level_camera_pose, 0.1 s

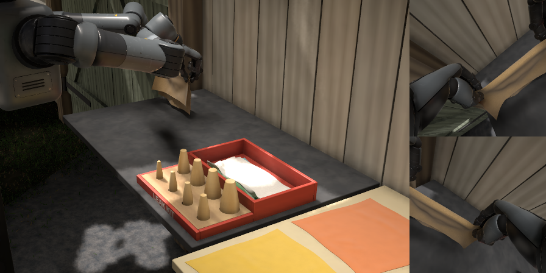R -56 570 1813, 0 100 1, 89 -1 46, 0, tips 17 41 122, 24 57 124, 6 55 123, -14 43 56. L -155 573 1986, -1 100 1, -88 0 -47, 0, tips 19 -41 122, 24 -57 123, 6 -48 125, -14 -43 57. Base. Camera 722, 0 40 92, 100 0 0
R486643703500600501589499546000t500500500i500500500m500500500r500500500 L461643746499600501412500453000t500500500i500500500m500500500r500500500 B500500500

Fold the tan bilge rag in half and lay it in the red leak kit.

R485641702499600501589500546000t502513495i499491497m500494498 L460642745499600501412499453000t500487495i500503499m500509495r500501501
